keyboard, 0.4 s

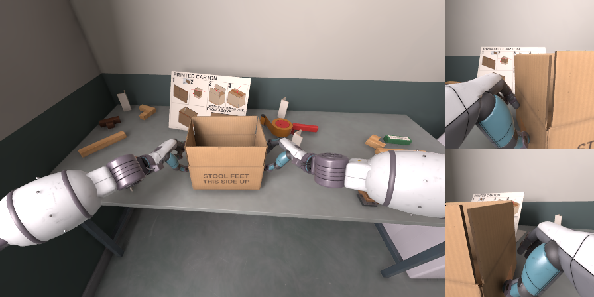R 176 525 505, -56 78 27, 10 -26 96, 66, tips 32 16 153, 30 103 154, 6 103 154. L -136 529 506, 58 77 27, 2 31 -95, 34, tips 19 -22 153, 21 -99 155, 8 -54 86. Base. Head -7 43. Camera 1415, 0 68 73, 100 0 0

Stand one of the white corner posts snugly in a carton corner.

R> d19 r58 s1 z3 thumb -15 -6 0 L> a19 r58 s1 k1 q1 z12 thumb 0 4 0 index -1 -4 0 middle 0 0 3
